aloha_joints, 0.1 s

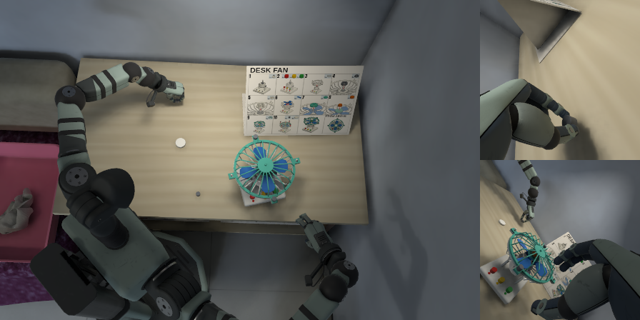R joints 152 75 41 91 48 -58 -115, 458 -328 310, 13 36 -92, 33 86 39, 52, tips 13 7 105, 20 72 105, 6 72 105, -8 34 55. L joints 81 65 86 78 42 -11 -108, 553 376 48, 1 0 -100, -83 55 -1, 4, tips 13 -27 105, 13 -51 106, 6 -38 55, -8 -35 49. Torso joints 702. Base. Camera 80 -349 1580, 29 23 -93, 72 -70 5
[1.422, 1.143, 1.504, 1.364, 0.738, -0.197, -1.882, 0.05, 0.013, -0.027, 0.105, 0.013, -0.051, 0.106, 0.006, -0.038, 0.055, -0.008, -0.035, 0.049, 2.654, 1.310, 0.709, 1.596, 0.834, -1.014, -2.004, 0.65, 0.013, 0.007, 0.105, 0.020, 0.072, 0.105, 0.006, 0.072, 0.105, -0.008, 0.034, 0.055, 0.702, 0.000, 0.000, 0.000]

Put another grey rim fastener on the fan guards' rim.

[1.507, 1.154, 1.518, 1.525, 0.825, -0.150, -1.819, 0.00, 0.013, -0.035, 0.103, 0.014, -0.043, 0.104, 0.006, -0.038, 0.055, -0.008, -0.034, 0.050, 2.654, 1.309, 0.709, 1.595, 0.834, -1.015, -2.004, 0.65, 0.013, 0.007, 0.105, 0.020, 0.072, 0.106, 0.006, 0.072, 0.105, -0.008, 0.034, 0.055, 0.702, 0.000, 0.000, 0.000]
